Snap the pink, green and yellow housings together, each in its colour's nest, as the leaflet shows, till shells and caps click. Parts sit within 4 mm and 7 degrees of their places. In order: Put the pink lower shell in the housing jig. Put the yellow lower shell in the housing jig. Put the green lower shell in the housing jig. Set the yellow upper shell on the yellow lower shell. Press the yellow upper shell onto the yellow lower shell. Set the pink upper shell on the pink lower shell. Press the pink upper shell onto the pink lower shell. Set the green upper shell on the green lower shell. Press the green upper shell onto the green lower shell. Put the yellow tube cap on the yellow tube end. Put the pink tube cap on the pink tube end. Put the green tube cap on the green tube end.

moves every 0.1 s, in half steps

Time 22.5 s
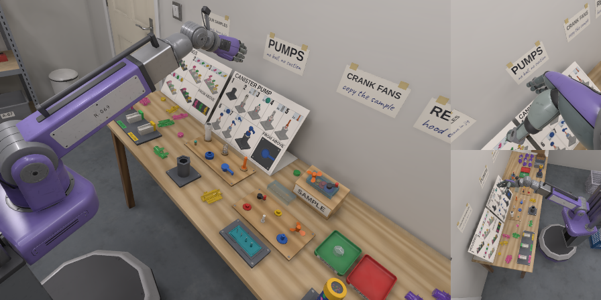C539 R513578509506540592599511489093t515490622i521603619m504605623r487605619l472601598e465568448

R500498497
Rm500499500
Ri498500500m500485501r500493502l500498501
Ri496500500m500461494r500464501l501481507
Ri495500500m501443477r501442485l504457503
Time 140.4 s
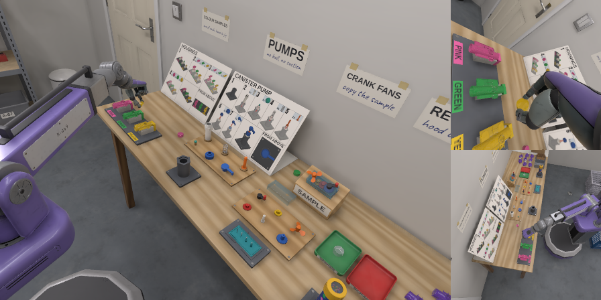C539 R423652514529596502512495599006t516528622i515566623m507533570r492528564l483532557e404605460

B505436500
B504440500
B504446500
B504451500
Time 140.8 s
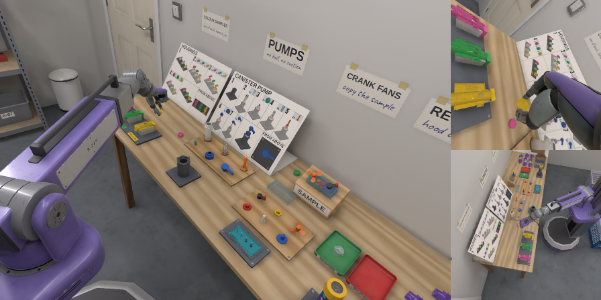C539 R446652501529596502512495599006t516528622i515566623m507533570r492528564l483532557e427605447

B503456500
B502464500
B502472500
B502479500
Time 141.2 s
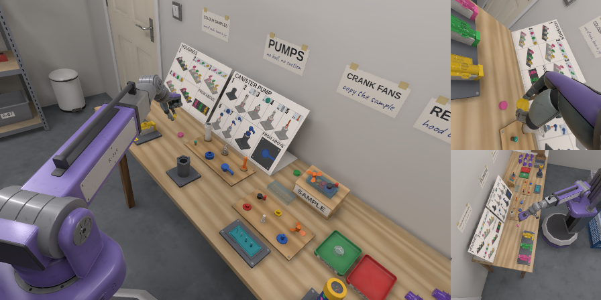C539 R460652493529596502512495599006t516528622i515566623m507533570r492528564l483532557e442605440

B501487500
R499498499 B500494500
hold
hold
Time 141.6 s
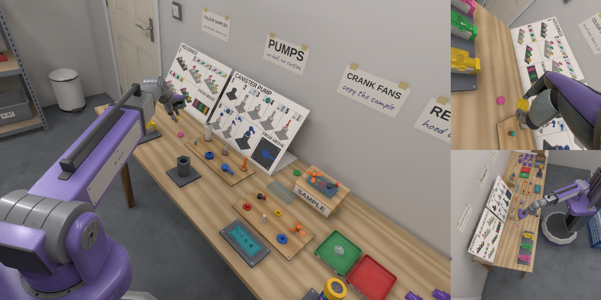C539 R463652492529596502512495599006t516528622i515566623m507533570r492528564l483532557e445605438

hold
hold
R484502497498494493500t499511497
R463506496498488485500
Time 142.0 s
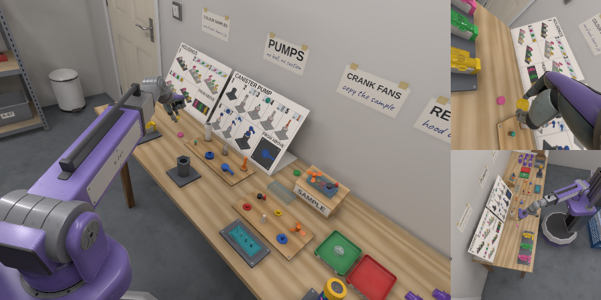C539 R462652492530595502510495599006t515528622i515566623m507533570r492528564l483532557e444606438

R442508493496480478500
R430508488494476473500
R423506484493474472500
R421506480494476471500t502510497
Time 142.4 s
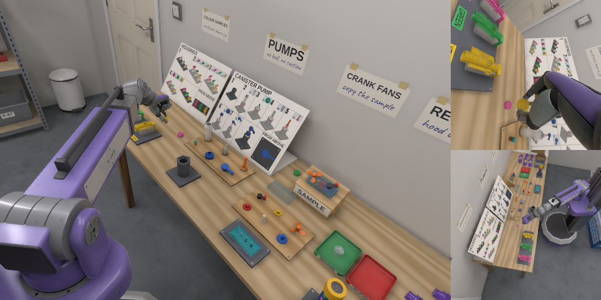C539 R449654490547588504494498600006t514528622i515566623m507533570r492528564l483532557e430608435

R420504479494474471500
R421504477494474471500
R422504479494474473500t502512496i502488498
R425508479494476473500t501510497i501490498
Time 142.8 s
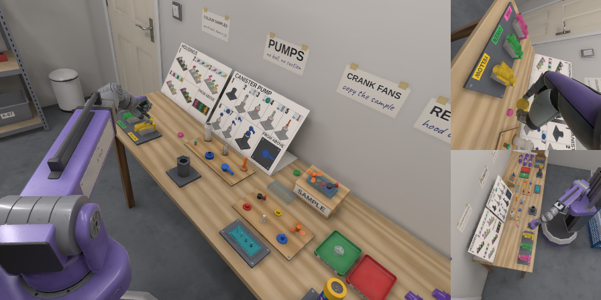C539 R433654486563577511477505597006t515529622i515567623m507533570r492528564l483532557e414612429

R428512481494476471500
R434514484494474471500
R441518488496474472500
R447526490496474472500
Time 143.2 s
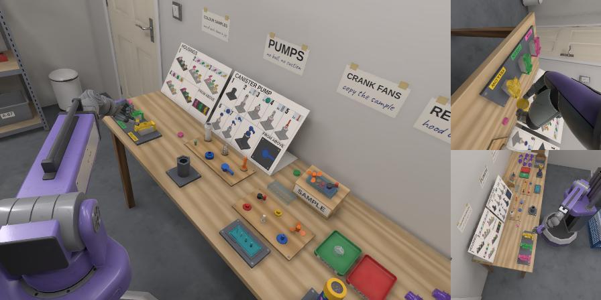C539 R420657484575563521462515591006t515529622i515567623m507533570r492528564l483532557e401617425

R453532496496476472500
R462538501494476471500
R471544506495474469500
R479550508496476472500
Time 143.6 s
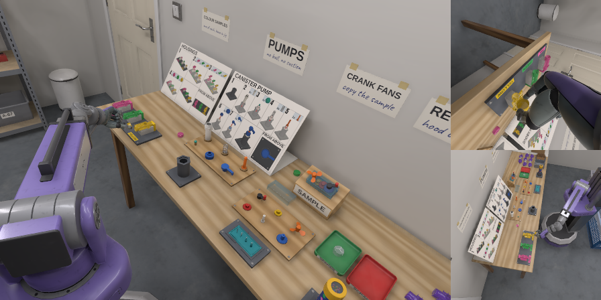C539 R412664484582547533451528583006t515529622i515567623m507533570r492528564l483532557e393626423

R488548511497478476500
R496538510498484482500
R500520506
hold
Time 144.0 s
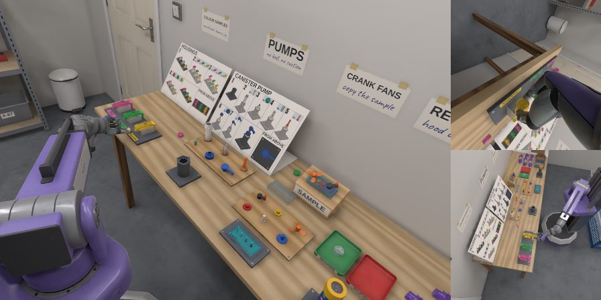C539 R410672487584536542446536576006t515529622i515567623m507533570r492528564l483532557e392635423

R501500499
hold
hold
R501498499500498500500
R503498500
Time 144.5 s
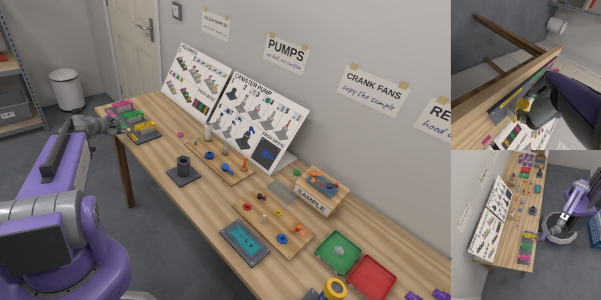C539 R410672487583536542446536576006t515529622i515567623m507533570r492528564l483532557e392635423

R513504509503500497500
R524510519504500496500
R522508520
R516502512501500499500
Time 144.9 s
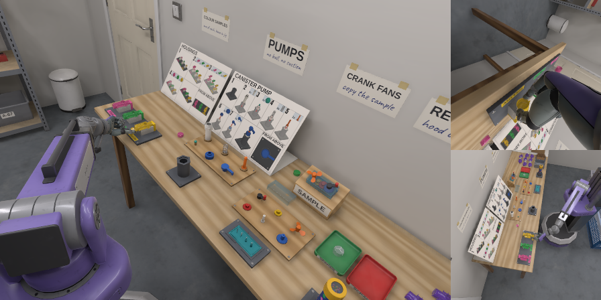C539 R414674490584534543447536576006t515529622i515567623m507533570r492528564l483532557e394637425

R509496505
R503492500
R501490499497500503500
R501490499495500506500
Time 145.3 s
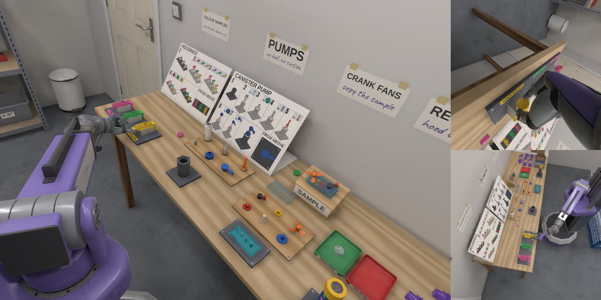C539 R414672490584535542446536576006t515529622i515567623m507533570r492528564l483532557e395636426

R503490500491500510500
R504492501487500515500
R504492501485500519500
R506492503485500519500
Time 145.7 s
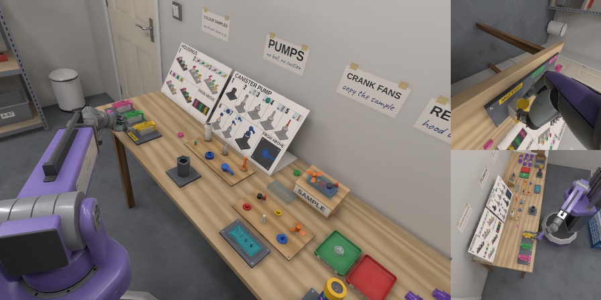C539 R415672491579547539442537573006t515529622i515567623m507533570r492528564l483532557e398631429

R504492501485500516500
R503494503485500516500
R504496501
R504498501
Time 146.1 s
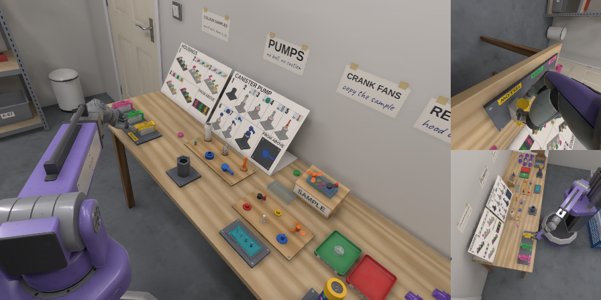C539 R415671491575557535439538570006t515529622i515567623m507533570r492528564l483532557e401626432

hold
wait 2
R503498500
R506500503
R507500504
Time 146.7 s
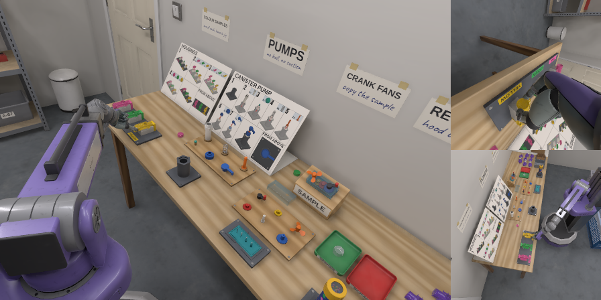C539 R415671492575557535439538570006t515529622i515567623m507533570r492528564l483532557e402626433

R507500504
R507498504
R507498504
R507498504t501512497i502488498
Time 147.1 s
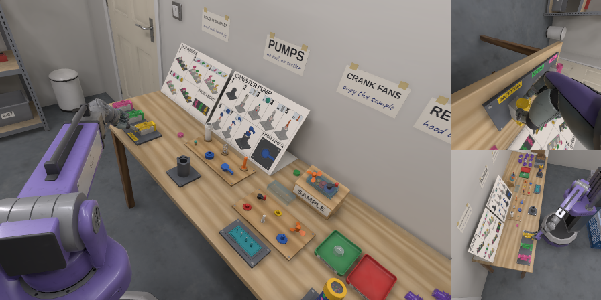C539 R416672492575557535439538570006t516529622i515567623m507533570r492528564l483532557e402626434

R507498504t501514495i502485497
Rt501517494i503483496
Rt501519493i503481495
Rt501520492i503479494
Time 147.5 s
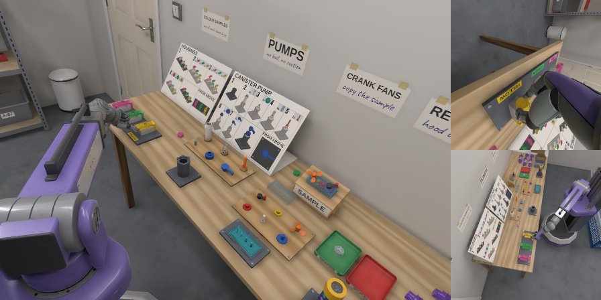C539 R416672493575557535439538570005t517529621i516566623m507533570r492528564l483532557e402626434

Rt500521492i502477494
hold
Rt500511497i502488498r500500499
R503500500t500501500i501501500r500500501l500500501
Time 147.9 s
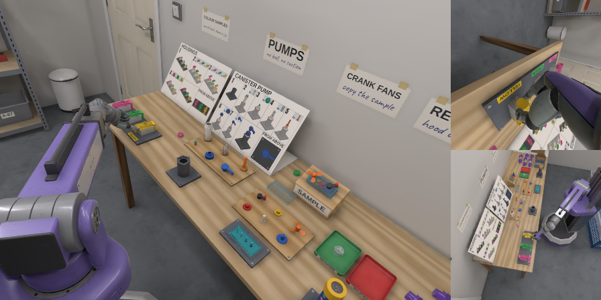C539 R416672493575557535439538570005t517528621i515565623m507533570r492528564l483532557e402626434

Rt500501500i501502500r499500500l499500500
R504498498t500500499r500500499l501500500
R501498499i500501500r500500499l501500500
Rt500499500i500501500
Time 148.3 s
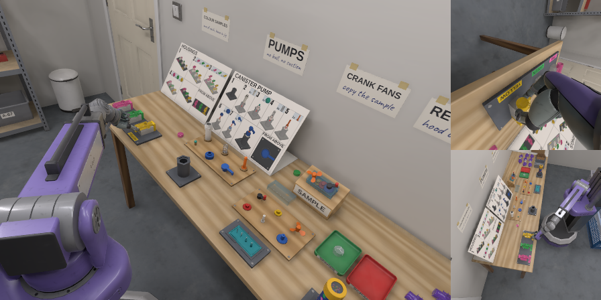C539 R417672493575557535439538570008t517527621i516568623m507533570r492528564l483531556e402626434

Rt500496500i500504500
Rt500496500
Rt500496500m500500503r500500503l500500503
Rt499498501i499502500m500501510r500501506l500500504
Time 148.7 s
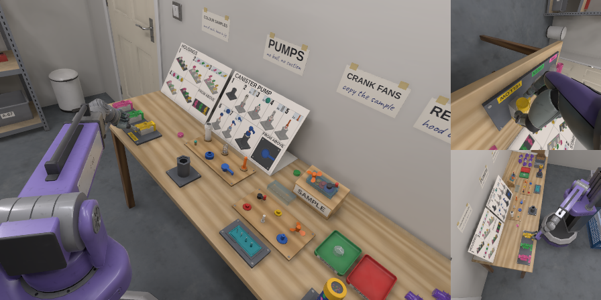C539 R416672493575557535439538570014t517523621i516572623m507533571r492528565l483531557e402626434

Rt499498501m500501507l500500506
R498496496m500502510r499503506l500500509
R485484484500500503500t499499500m500502507r499501504l500500506
R473470470500502506500i500501500m499502507r500501503
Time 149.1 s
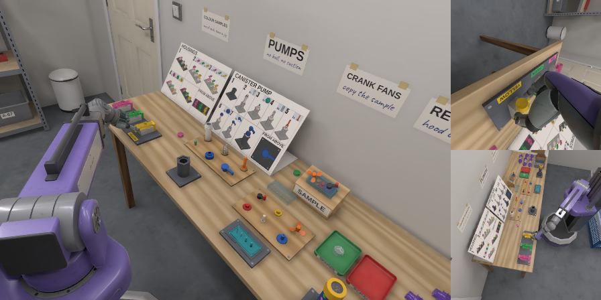C539 R415671492574557535439537570017t516521622i515573623m507534582r491531574l482531565e401625433

R484466475502510513500r500501503l500501502
R504472490504520522500r500501503l500501502
R523480502506524529500t500498500i500502500m500501501l500501502
R530484505506524532500r500500502l500501504
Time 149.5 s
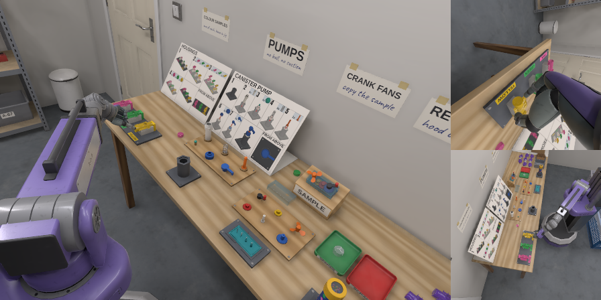C539 R414666488569567528443527577019t515521622i515575623m506536586r492531577l482532568e403620430

R534484504506526532500
R534486504505526531500l500500502
R537488504506524529500
R539490505506524529500
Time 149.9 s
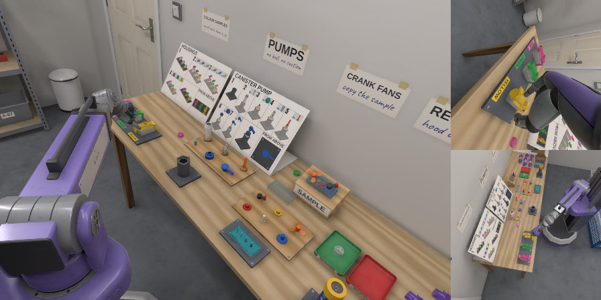C539 R421663489557580519453512587022t515519622i515576623m506536586r492532579l482532570e411616432

R538492502507524531500
R538492502506524532500
R541492502505524531500
R541494502506524529500
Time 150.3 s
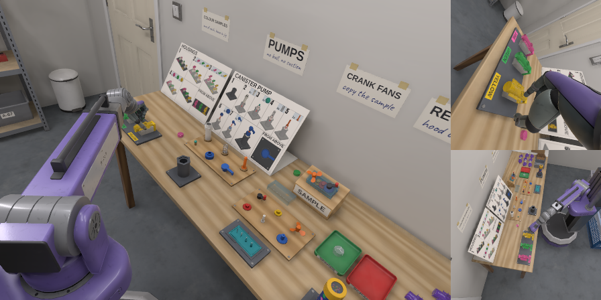C539 R428662490541590514467500595022t515519622i516576623m506536586r492531579l482532570e421615433

R543496503506526529500
R544498502507526531500
R544498502506524532500
R544498502505524531500
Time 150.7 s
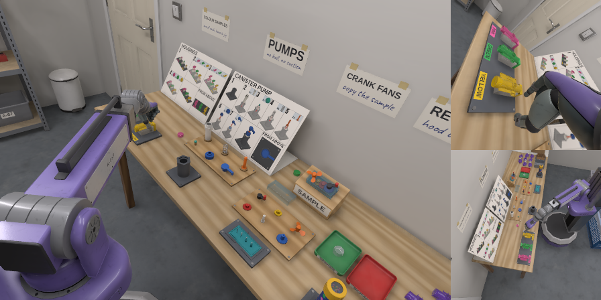C539 R436662491522597512486491599022t515519622i516576623m506536586r492531579l482532570e431615432

R545500503506524529500
R545502503506524529500
R547502502507524531500
R547502502506526532500
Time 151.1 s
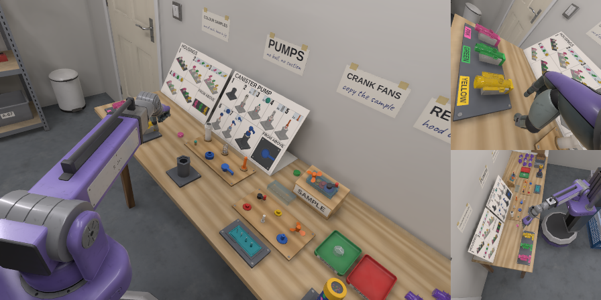C539 R445663492503599514506486599022t515519622i516576623m506536586r492531579l482532570e442616432

R547504502505526531500
R548504503506524529500
R548504503507524531500
R550506502507524531500
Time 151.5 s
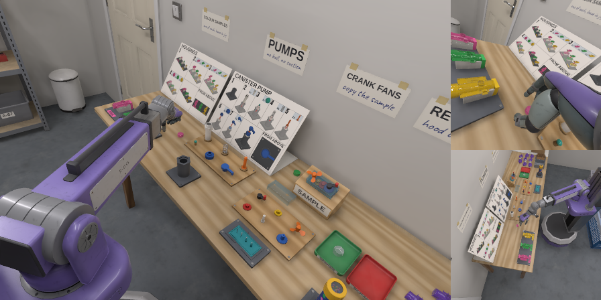C539 R453664493483597519526486595022t515519622i516576623m506536586r492531579l482532570e452619432

R550508502505524531500
R550510502505524531500
R548508500506526529500
R548510500506526529500
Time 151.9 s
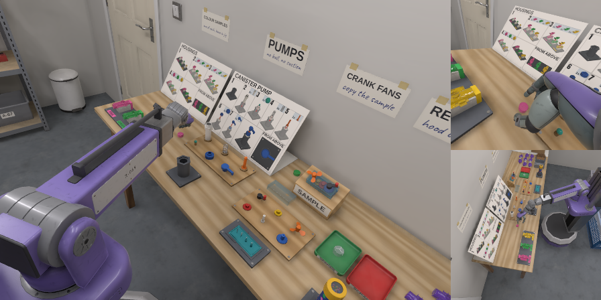C539 R463666494467590527545490589022t515519622i516576623m506536586r492531579l482532570e462622431

R550512499506524529500
R550512499506524529500
R541508499504520525500
R531506498504516520500
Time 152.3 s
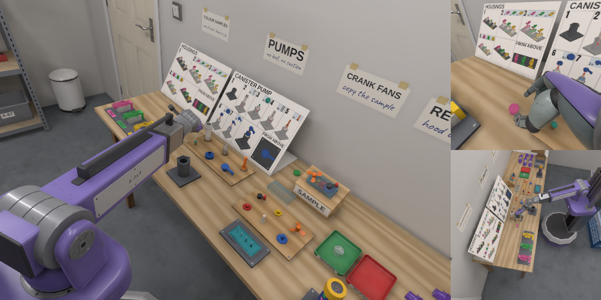C539 R472668495454581536560498580022t515519622i516576623m506536586r492531579l482532570e471627430

R518504498
R508500497500504503500
hold
R499498499500500500500
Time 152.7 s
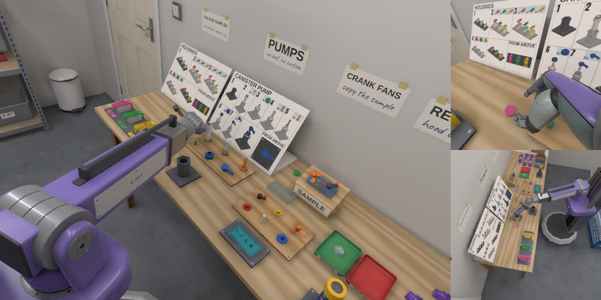C539 R474669495452579539563501577022t515519622i516576623m506536586r492531579l482532570e473628429

R499498499
R492508503
R480528514501500499500
R470542521
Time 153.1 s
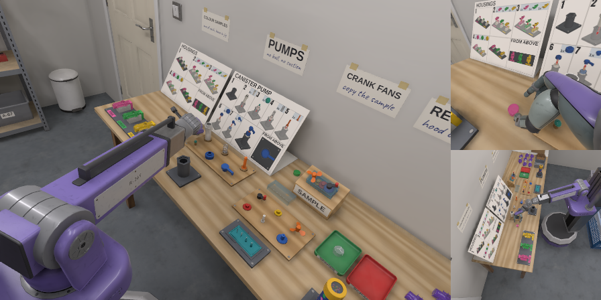C539 R471673497452579539563500578022t515519622i516576623m506536586r492531579l482532570e471630430

R471540520
R478530515
R486522509
R492514506
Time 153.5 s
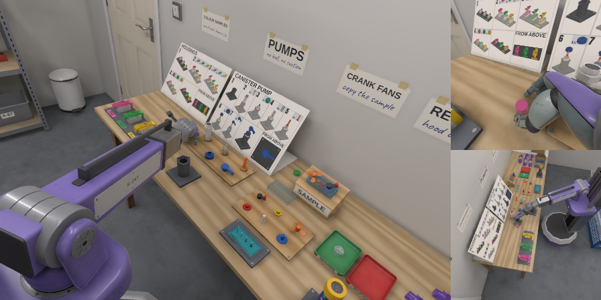C539 R467679500452579539563500577022t515519622i516576623m506536586r492532579l482532570e467636434

R496508502
R499502499
hold
hold
Rt500502500i500497500
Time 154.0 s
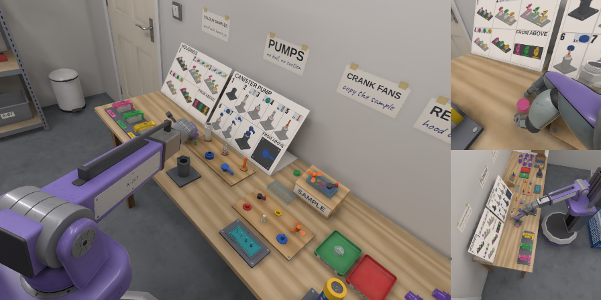C539 R466680500452579539563500577022t515519622i516576623m506536586r492531579l482532570e466637434

Rt500505500i500493500
Rt500509500i500490500
Rt500510500
Rt500504500i500494499
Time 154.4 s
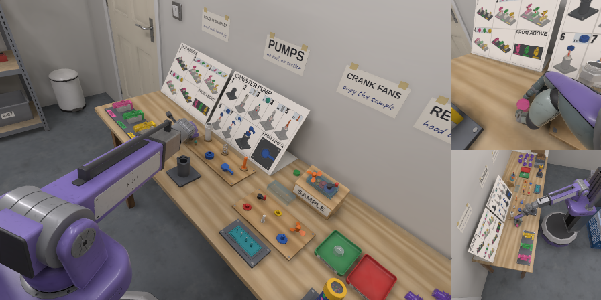C539 R466680500452579539563500577009t515527622i515567623m506536586r492531579l482532570e466637434

Rt500502499r500500499
Rt501510496i502487497m500499497r500499496l501500498
Rt502519493i503480495m500498496l501499496
Rt502522492i503478494m500498496r500499496
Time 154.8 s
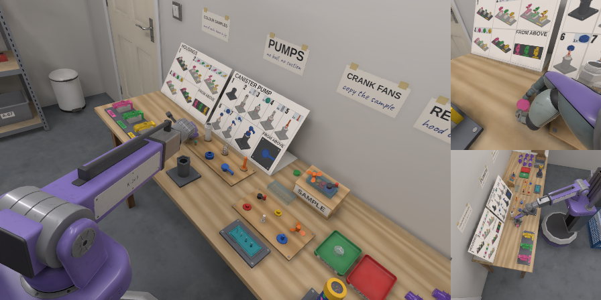C539 R466680500452579539563500577007t516528621i515565622m506535583r492531576l482532567e466637434

Rm500498496r500499496l501499496
Rm501498496r500499496l502500496
Rm501499496r500499496l502500496
Rm500499496r500499496l501500496
Rm500499496r500499496l500499496
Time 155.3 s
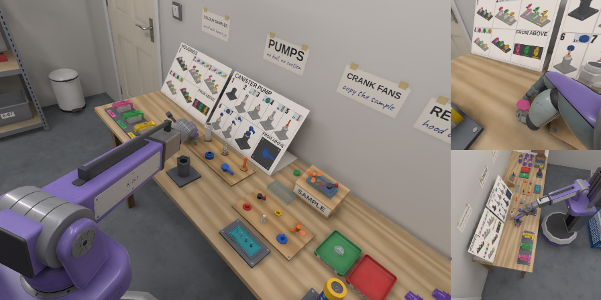C539 R466680500452579539563500577006t515528621i515565623m507533578r492529571l484531561e466637434

R500492500m500499496r500499496
R500482500m500499496r500499496l500500497
R496466499501498499500m500499496r500500496
R489448498501498496500
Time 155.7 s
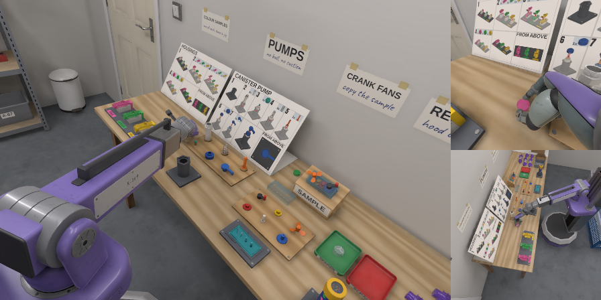C539 R466677501452579539563500578005t515528621i515565623m507532573r492528566l483531557e466635434

R469438502499494489500m500500497r500500497
R444440506496486478500
R424446510494480471500
R416452510494480468500
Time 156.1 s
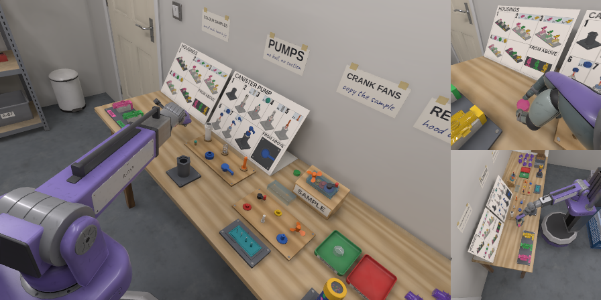C539 R456665502461586533555493583005t515528621i515565623m507532571r492528565l483531556e456623436

R416458513494480468500
R417462514494478468500
R420468514494478471500
R420470514495478469500
